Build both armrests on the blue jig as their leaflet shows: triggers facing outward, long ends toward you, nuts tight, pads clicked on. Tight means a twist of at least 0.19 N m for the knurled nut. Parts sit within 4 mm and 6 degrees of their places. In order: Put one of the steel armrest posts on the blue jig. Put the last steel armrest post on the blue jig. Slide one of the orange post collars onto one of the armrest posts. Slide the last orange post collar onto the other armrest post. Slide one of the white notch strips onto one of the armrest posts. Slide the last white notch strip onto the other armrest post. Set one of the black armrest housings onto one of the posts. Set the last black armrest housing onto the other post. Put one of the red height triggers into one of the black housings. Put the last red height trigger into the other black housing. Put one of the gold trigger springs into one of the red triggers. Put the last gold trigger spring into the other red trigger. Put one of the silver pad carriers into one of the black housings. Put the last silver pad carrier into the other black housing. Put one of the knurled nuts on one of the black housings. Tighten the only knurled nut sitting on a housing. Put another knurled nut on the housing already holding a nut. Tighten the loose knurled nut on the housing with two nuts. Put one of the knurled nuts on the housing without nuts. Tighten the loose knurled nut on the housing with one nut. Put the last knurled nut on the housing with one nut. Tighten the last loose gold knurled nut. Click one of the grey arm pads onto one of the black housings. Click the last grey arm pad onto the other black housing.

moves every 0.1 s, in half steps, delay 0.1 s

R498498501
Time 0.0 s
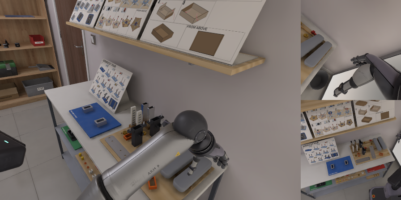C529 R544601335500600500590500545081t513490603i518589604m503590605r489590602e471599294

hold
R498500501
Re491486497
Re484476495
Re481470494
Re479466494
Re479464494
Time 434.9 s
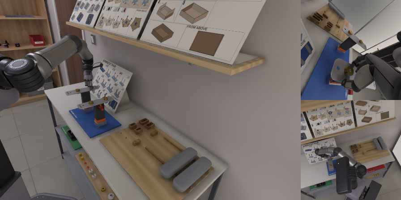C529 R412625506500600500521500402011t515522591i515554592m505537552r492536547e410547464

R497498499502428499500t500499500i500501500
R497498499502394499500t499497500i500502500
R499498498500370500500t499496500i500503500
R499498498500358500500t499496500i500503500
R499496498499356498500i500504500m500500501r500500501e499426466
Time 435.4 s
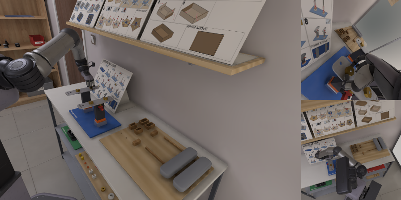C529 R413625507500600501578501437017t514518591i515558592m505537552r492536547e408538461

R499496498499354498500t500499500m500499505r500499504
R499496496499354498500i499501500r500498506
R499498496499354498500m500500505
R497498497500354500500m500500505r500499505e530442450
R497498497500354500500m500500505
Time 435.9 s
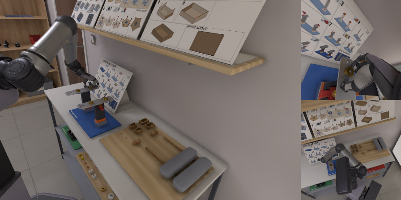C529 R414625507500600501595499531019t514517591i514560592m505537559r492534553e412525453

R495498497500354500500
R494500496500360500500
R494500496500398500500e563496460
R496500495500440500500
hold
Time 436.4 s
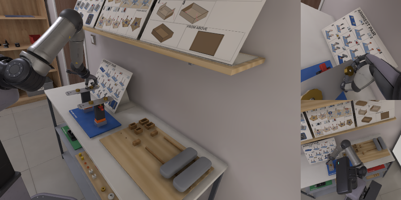C529 R413625507500600501542500591018t514517591i514560592m505536562r492533555e422520444

hold
hold
hold
R498498501500504500500t500505500i501495500
R497498503499508498500
R495498504499510498500t500505500i500495500
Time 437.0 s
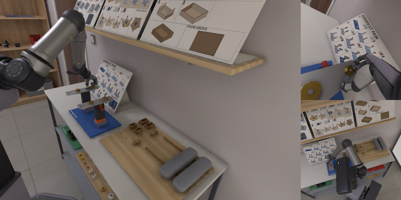C529 R413625507500600501539500592015t514519591i514558592m505536562r492533555e423520444

R494498502499512498500i500499500
R496498499500516500500t500502499i501495498
R497498499500524500500t501512494i503486492m500500498r500501498
R497498499500548500500t503521489i505478486m500500497r500500497
R497498499500574500500t504524487i505477485e454504528
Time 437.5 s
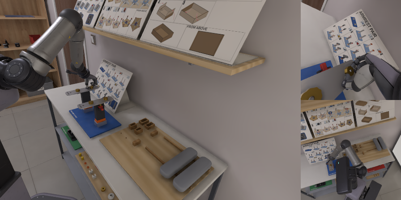C529 R413625507500600500550500587011t514522590i515555591m505536561r492534554e419520446

R496498499500594500500t504526486i505476484m500500497r500500498
R495498497500602500500m500500497r500500498
R497498497500606500500t504526485i506476483r500500498
R495498497500608500500m500500497r500500498
R496498499498608501500
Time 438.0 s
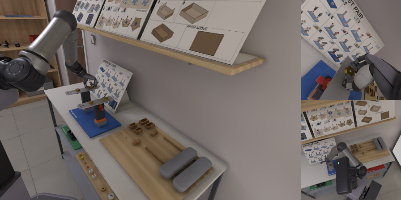C529 R413624507500600501591500540010t512523591i515555592m506537557r492534551e410524453

R496500499498606501500t507525484i506475482m500500498r500500498
R496500499498598501500m500500498r500501498
R495500497500586500500
R495500497500560500500
Rt511525483m500501499r500501499
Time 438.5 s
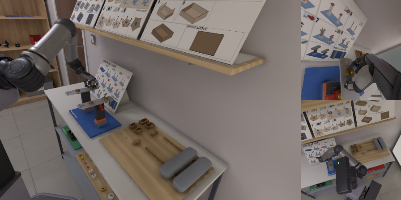C529 R413624507501600500596500472009t507524591i515554592m506537554r492535548e407532459

hold
R495500497
hold
hold
R495500497501502502500t507514494i502486493
R496498499t500499500i500499500
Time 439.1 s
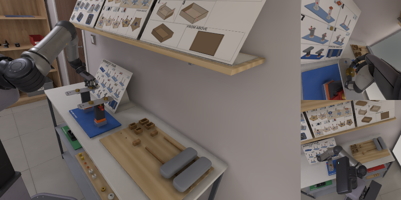C529 R413624507501600500594499467010t507524591i516555592m506538553r492536547e407532459

Rt499498500i499501500
R497494499t499497500i499503500
R501480496t499496500i499504499
R508464491500502500500t501492500i499508499m500499502r500499502
R528452476500508500500t504493500i498509499m500500505r500499504
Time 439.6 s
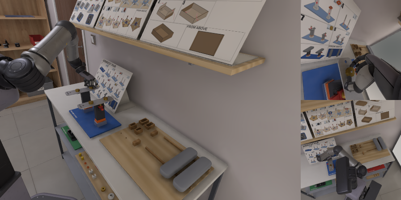C529 R413623507500600500594500466016t506520591i515559592m506538553r492536547e408531458

R553450457500514500500t505495499i498506499m500500505r500499505
R585454432500522500500t505498499i499502499m500500505r500499505
R608460412500524500500i500499500m500500504r500499504e567448434
R617468400500520500500t502500500m500499504r500500503
R613472402500514500500
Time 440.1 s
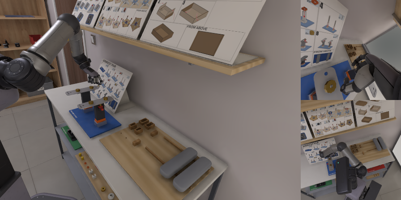C529 R427614496500600501590501455025t512514590i513565591m506537560r492534554e419522448

R593478417
R572484436
R542490461
R521494480497500499500
hold
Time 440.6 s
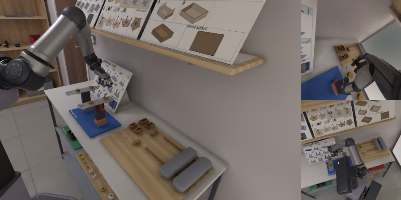C529 R443611482499600501588501452024t513514591i514565591m505536562r492534555e427517437

hold
hold
hold
B498498500
B492491500
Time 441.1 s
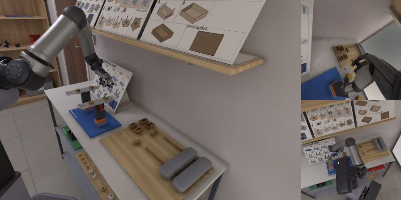C529 R444611482500600500587500452024t513514591i514565591m505536562r492534555e427517437

B483482500
B475472500
B468464500
B463459501
B460455501
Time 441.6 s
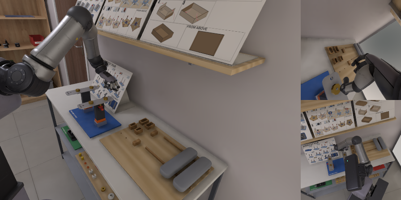C529 R459611463500600500588500452024t513514591i514565591m505536562r492534555e441517420

B458453500
B458454500
B461457500
B466461500
B471468500
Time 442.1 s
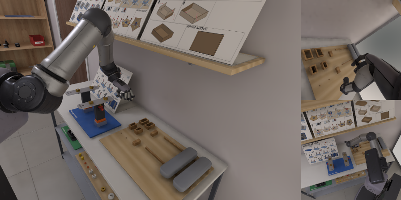C529 R479610441500600500588500452024t513514591i514565591m505536562r492534555e462517396

R495500504 B478476500
B487485500
hold
hold
hold
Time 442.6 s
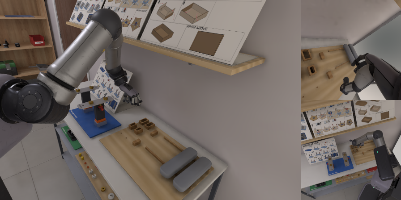C529 R484611434500600500588500452024t513514591i514565591m505536562r492534555e468517389

hold
hold
hold
hold
hold
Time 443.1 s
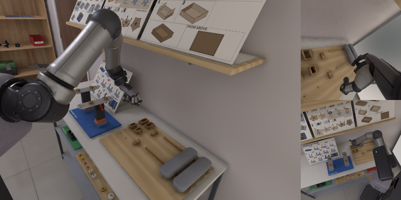C529 R484611434500600500588500452024t513514591i514565591m505536562r492534555e468517389

hold
Rt501499504i500503505m499500505
Rt502492511i501512512m499506521
Rt502483513i502520512m499526537
Rt500480509i504517508m501546536
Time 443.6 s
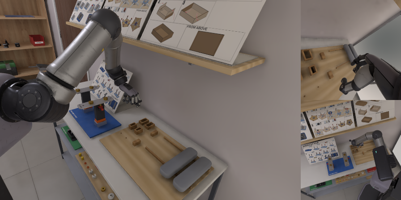C529 R484611434500600500588500452041t515506601i515579603m504541584r492534555e468517389

Rt499484502m503543521
Rt498491499i503503500m500529505
Rm500515500
hold
Ri501501500
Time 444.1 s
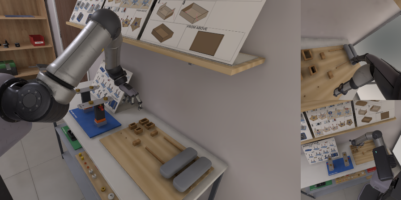C529 R484611434500600500588500452081t513489603i519589604m506588605r492534555e468517389

hold
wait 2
R518506484t500508501i500495501m500495500
R539516466
R570526439i500494501m500495500
R593536419i500499500m500499500
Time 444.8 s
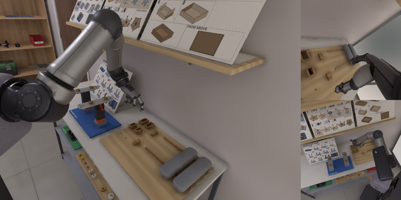C529 R492613429500600500588500452074t513497604i520583605m505584605r492534555e471517386

R611540402t500509501i500495500m500495500r500500499
R621544393500502500500t500500501i500498500m500497500r500500501
R626546389t500499500
R627548387500504500500r500500501
R627550387499508498500
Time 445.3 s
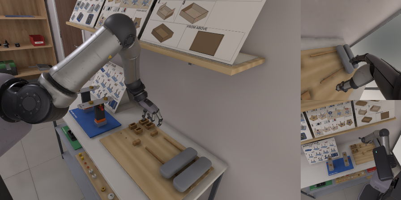C529 R513622410499600500587501451070t513498605i520581606m505581605r492534556e482520374

R627550387499512498500
R627556388499520498500
R627562393499528498500
R627570399499538498500
R623578407499544498500
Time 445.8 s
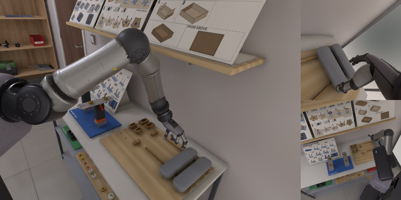C529 R539633389499600501579501439071t513498604i520581606m505581605r492534556e492530366

R608576420499540498500
R587568433499532498500
R557556456499520498500
R532544475
R511528488
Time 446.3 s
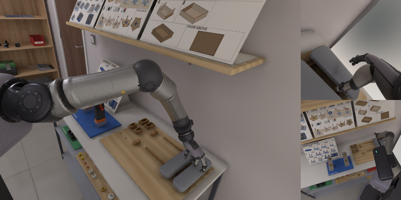C529 R555647377499600500565501424071t513498604i520581606m505581605r492534556e500547362

R503516495
hold
hold
hold
hold
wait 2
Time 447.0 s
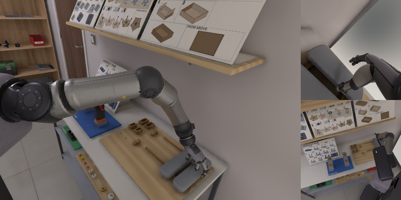C529 R556649376500600500565500424071t513498604i520581606m505581605r492534556e500549361

R497498503
hold
hold
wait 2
R496508501t500504500i500499500m500498500
R496520501t500512501i500495501m500494500r500500498
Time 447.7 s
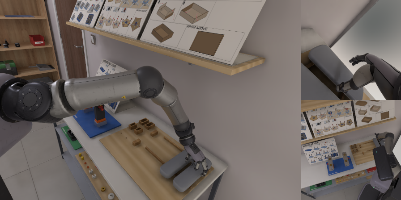C529 R556650377500600500565500424068t513500605i520580606m505580605r492534556e500550361

R498532501t500505500i500498500m500497500r500500499
R498538501t500498500m500501500
R497534499500502500500m500502500r500500501
R497524499
hold
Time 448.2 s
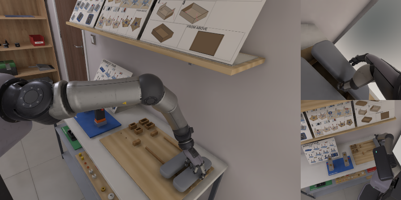C529 R556656377500600500564500423066t513501605i520579606m505579605r492534555e501556361

hold
hold
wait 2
Rt500504500i500496500m500495500
hold
Ri500496500m500495500
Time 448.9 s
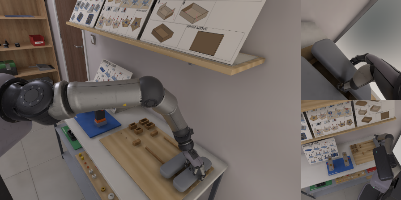C529 R556657377500600500564500423060t513503605i520576606m505575605r492534556e502557361

Rt500504500i500496500m500495500
R498500501i500496500m500498500
Rt500503500i500496500m500501500
Rt500507500m500496500
Rt501526497i499488500m500486498r500500498
Rt503542489i499479497m499478495
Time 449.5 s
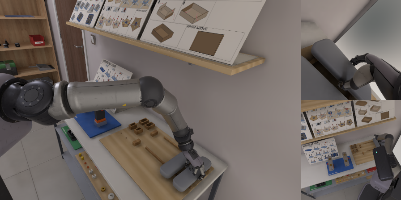C529 R556657377500600500564500423053t513507605i520572606m505572605r492534555e502557361

Rt504547485i498476496m499476493r500500497
R497496499t505547483i498474495m499475492
R497482499r500500498
R494464502r500500498
R478438518r500500498
R454418534
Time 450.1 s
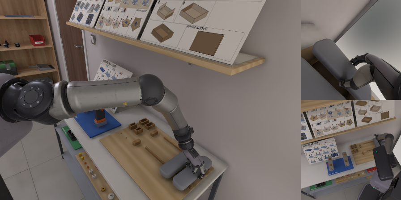C529 R555653377500600500564500423051t513508605i519572605m505572605r492534551e501553361

R424412557r500500498
R396416574500502500500
R375426588500504500500
R363436596t503547483r500501498
R357446598500504500500
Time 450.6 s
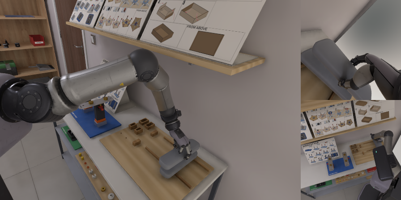C529 R536638392500600501563500423051t513508605i519572605m505571605r492534549e495537367

R354452599498504501500e459460560
R353456597
R351456598498504501500r499501499
R349458598
R347460597
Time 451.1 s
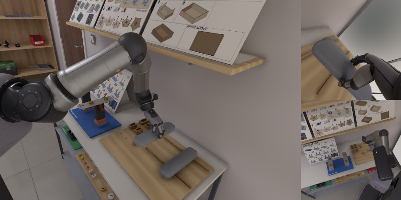C529 R508629411501600500561499421051t512508605i519572605m505572605r491536547e486530380

R347462597501502502500
R347462597501502502500
R344464596
R344464596501502502500
R344464596
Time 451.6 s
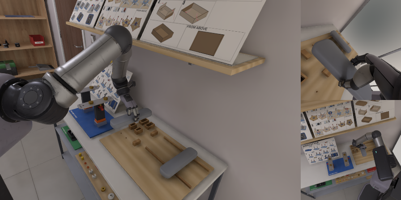C529 R479621430501600500560499420051t512508605i519572605m505572605r491536547e473528395

R344464596501502502500
R346466595
R345468593e396526568
R349470592e390534564
R354472588e390544557
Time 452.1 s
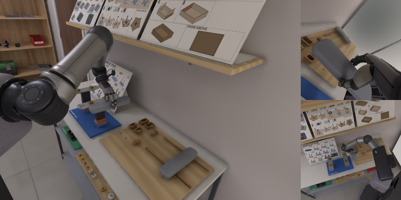C529 R450615450501600500559499419051t512508605i519572605m505572605r491536547e454532409

R373480575501500502500e402548547
R399492558
R436508536
R466520518
R487520504
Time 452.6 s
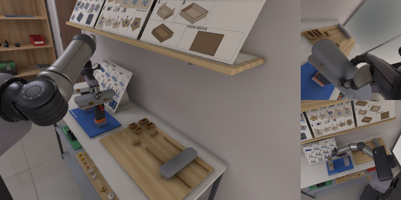C529 R432614461501600500559499419051t512508605i519572605m505572605r491536547e439540416

hold
hold
R499500498
hold
hold
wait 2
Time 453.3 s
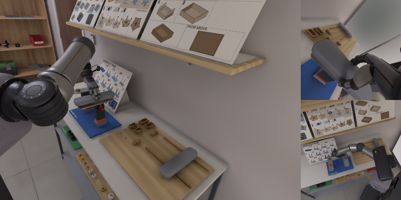C529 R432616462500600500559500419051t512508605i519572605m505572605r491536547e439542417

hold
hold
R499496496
hold
hold
R499498496
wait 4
R499500498499496498500
R499502498499494496500
R499506498
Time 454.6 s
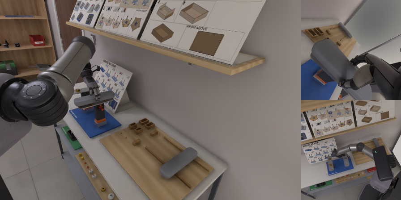C529 R432616461501600500560499420051t512508605i519572605m505572605r491536547e439541417

R499508498
R499510498500498500500
R499510498
R499510498
R499508496
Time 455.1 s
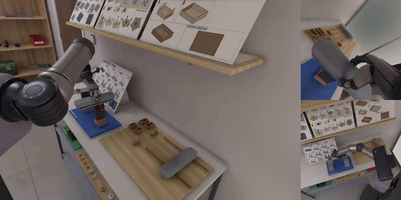C529 R432619461502600499562499421051t512508605i519572605m505572605r491536547e439543417

hold
R497502497
hold
hold
R499498498
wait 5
R497500499
R497504499
R497508499
R497514499t503547483m500475493
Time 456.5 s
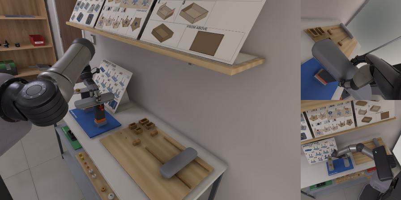C529 R432619461502600500562499421051t512508605i519572605m505572605r491536547e439543417

R499518498
R499522498
R499526498
R497530499t505547483i499475495
R497534499
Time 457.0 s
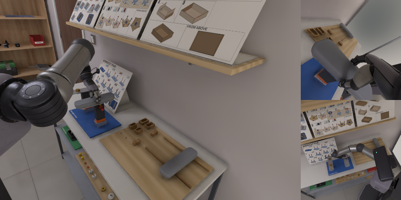C529 R432620461502600501561499421051t512507605i519571605m505571605r491536547e439544418

R501500502500500500500
R499500503498500501500
hold
hold
hold
